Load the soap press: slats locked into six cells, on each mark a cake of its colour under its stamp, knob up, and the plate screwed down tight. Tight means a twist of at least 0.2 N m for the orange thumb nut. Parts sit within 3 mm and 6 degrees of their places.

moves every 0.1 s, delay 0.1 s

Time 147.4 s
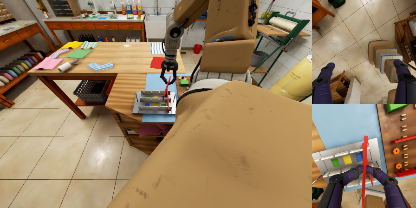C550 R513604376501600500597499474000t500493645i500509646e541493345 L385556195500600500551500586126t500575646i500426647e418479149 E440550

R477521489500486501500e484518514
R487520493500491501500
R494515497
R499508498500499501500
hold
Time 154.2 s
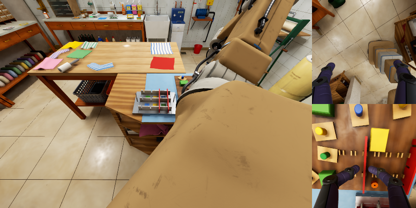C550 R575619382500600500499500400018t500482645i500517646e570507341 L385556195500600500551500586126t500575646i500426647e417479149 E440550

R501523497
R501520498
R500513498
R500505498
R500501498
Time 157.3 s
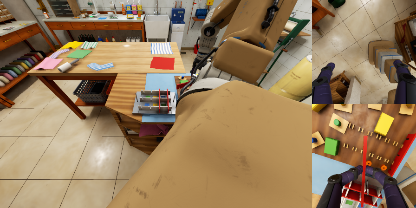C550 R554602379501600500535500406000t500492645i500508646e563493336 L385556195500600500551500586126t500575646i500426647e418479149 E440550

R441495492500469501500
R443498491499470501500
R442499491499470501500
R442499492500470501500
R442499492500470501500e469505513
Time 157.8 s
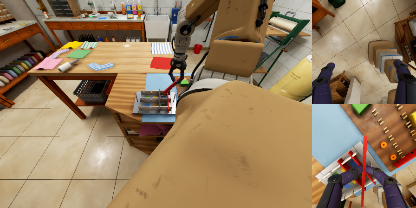C550 R524601376501600500579499438000t500492645i500508646e550491341 L385556195500600500551500586126t500575646i500426647e418479149 E440550

R442501492500470501500e466508513
R446503492500472501500e467511513
R451506493500475501500e469512512
R459509494500479501500e473515512
R471517495500485501500e476517511
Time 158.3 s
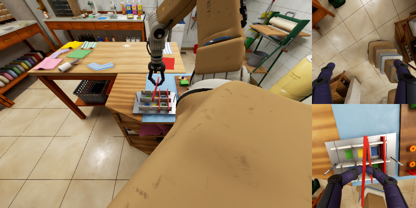C550 R496603373501600500599499484000t500492645i500508646e533495348 L385556195500600500551500586126t500575646i500426647e418479149 E440550

R481524496500490501500
R491523498500494501500
R497516499
R500508499
R501502499
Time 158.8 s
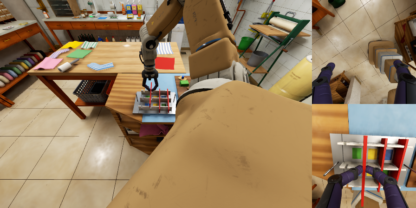C550 R489614372501600499600499497000t500492645i500508646e523503352 L385556195500600500551500586126t500575646i500426647e418479149 E440550

hold
hold
hold
R501500498499501499500
R502502497498501497500
R502504498498500497500
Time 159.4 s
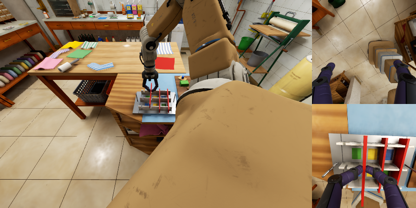C550 R489615372501600499600499496000t500492645i500508646e523503353 L385556195500600500551500586126t500575646i500426647e418479149 E440550

R501504498498500498500
R501504499
R501504499
R501504499
R501503499
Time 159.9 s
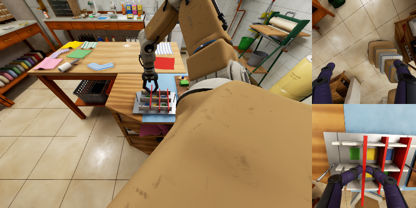C550 R489618372504600496600496496000t500492645i500508646e520506353 L385556195500600500551500586126t500575646i500426647e418479149 E440550

R501504499
R500504498
R500504498
R501503499
R501504499
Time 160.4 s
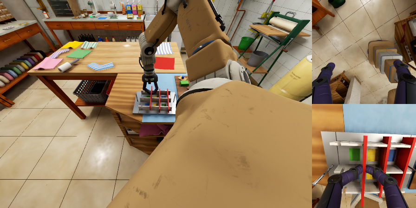C550 R489621371504600496600496496000t500492645i500508646e519507354 L385556195500600500551500586126t500575646i500426647e418479149 E440550

R501504499
R501504499
R501504499
R501503499
R500503499
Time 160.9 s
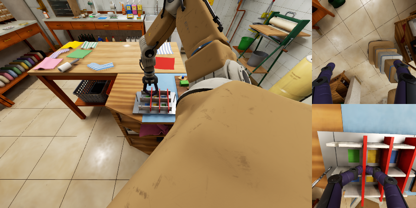C550 R489624372504600496600496496000t500492645i500508646e518509355 L385556195500600500551500586126t500575646i500426647e418479149 E440550

R500504499
R501504498
R501503498
R501502499
R500501499
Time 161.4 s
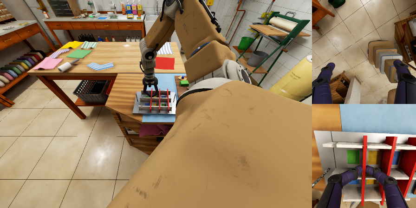C550 R489626371504600496600496496000t500492645i500508646e517511355 L385556195500600500551500586126t500575646i500426647e418479149 E440550

hold
hold
R501499499
Rt500516492i500476486
Rt500505498i500491497
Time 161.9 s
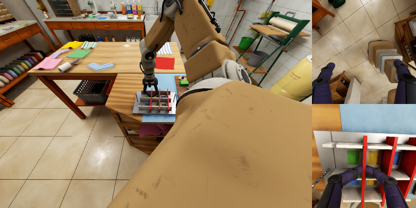C550 R489627372504600496600496496000t500492645i500508646e517512356 L385556195500600500551500586126t500575646i500426647e418479149 E440550

Rt500499500i500501500
Rt500497500i500503500
Rt500495500i500505500
Rt500492500i500507500
Rt500493501i500507500
Rt500497501i500504500
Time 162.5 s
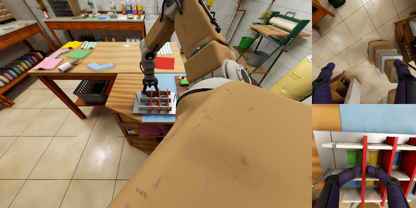C550 R489627372504600496600496496013t500484645i500514646e517512356 L385556195500600500551500586126t500575646i500426647e418479149 E440550

R500497499
R501492499
R502484499
R504472498500501500500
R509462496500503499500
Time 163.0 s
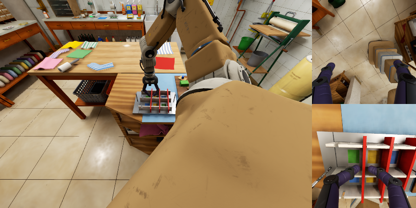C550 R490623372503600496600496496017t500483646i500517646e518510355 L385556195500600500551500586126t500575646i500426647e418479149 E440550

R519459494500508499500
R531462491500514499500
R544475489501519499500
R554488488501523499500
R558497489500525499500
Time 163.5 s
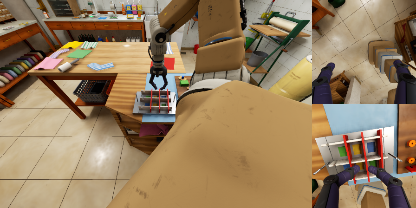C550 R504607368503600497597496475017t500483646i500517646e536498350 L385556195500600500551500586126t500575646i500426647e418479149 E440550

R560499491500525499500
R559499495501525499500
R558499496501525499500e531492479
R559498495501525498500
R558498492501524499500
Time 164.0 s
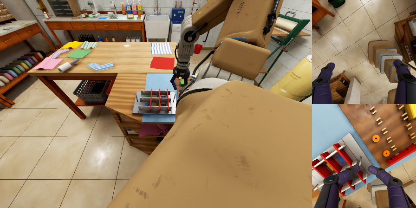C550 R533607365502600497576497435017t500483646i500517646e560497341 L385556195500600500551500586126t500575646i500426647e418479149 E440550

R557498488501523499500
R557499485501522499500
R556499481501523499500
R555498479501523500500
R553498476501523500500
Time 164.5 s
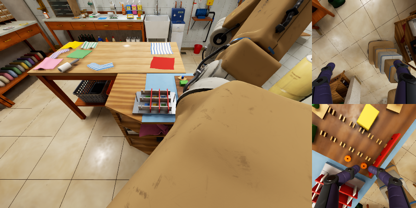C550 R562607358501600498543498410017t500483646i500517646e572493327 L385556195500600500551500586126t500575646i500426647e417479149 E440550

R553498474501524499500
R548499475501523499500
R542499476501521500500
R531498482501515500500e505498485
R520498488501509500500e497495496
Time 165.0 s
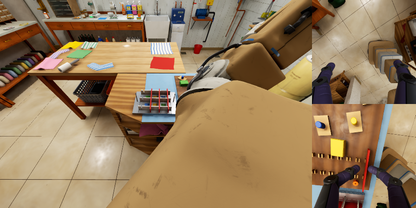C550 R586607346500600500504500400017t500483646i500517646e581491313 L384556195500600500551500586126t500575646i500426647e417479150 E440550

R510498494500504499500
hold
hold
hold
B501501500
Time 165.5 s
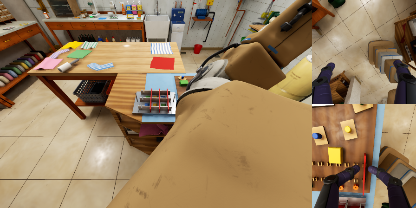C550 R590606344500600500499500400017t500483646i500517646e580490311 L384556195500600500551500586126t500575646i500426647e417479150 E440550

B507504500
B518511500
B527517500
B531519501
B527517501
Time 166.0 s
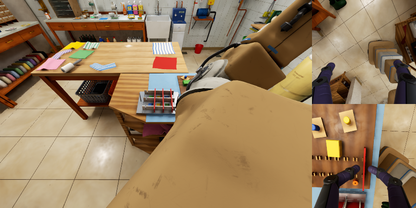C550 R589606344500600500499500400017t500483646i500517646e581490311 L384556195500600500551500586126t500575646i500426647e418479149 E440550

B517511500
hold
hold
hold
hold
